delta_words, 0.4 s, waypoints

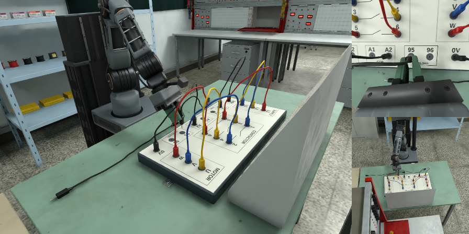R -12 338 652, 44 86 -26, -51 0 -86, 12. Base. Camera 431, -2 46 89, 100 5 0

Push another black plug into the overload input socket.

R down 12 close 12 B500500500
